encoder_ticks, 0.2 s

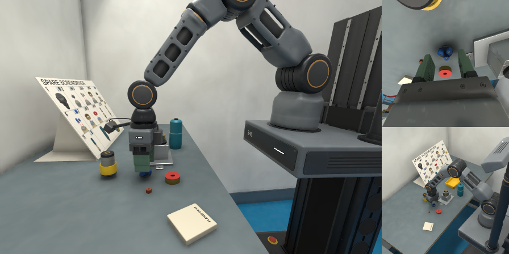R joints -7 49 96 0 36 13, 535 61 45, -1 0 -100, -9 -100 0, 52. Torso joints 504. Base. Camera 469 523 259, -12 -97 -23, -99 12 4
1964,2602,3143,2048,2455,2191,52,504,0,0,2048

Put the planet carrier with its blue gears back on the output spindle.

1964,2613,3139,2048,2447,2191,48,504,0,0,2048
